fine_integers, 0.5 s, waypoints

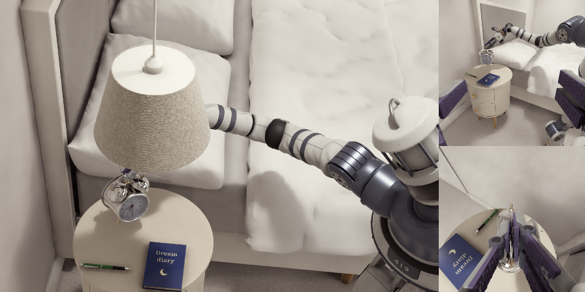R 400 -667 213, 78 -8 -62, -16 -99 -7, 4. L 444 54 343, -33 -93 -14, -94 33 5, 120. Camera 1116 325 1490, -53 -50 -69, -74 67 8
40010,-66694,21336,28080,-2650,13620,353,44408,5393,34266,10644,-14352,8671,12000

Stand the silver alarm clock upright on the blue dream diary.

41315,-52778,21830,28822,116,14019,31,44393,5425,34269,10641,-14351,8676,12000
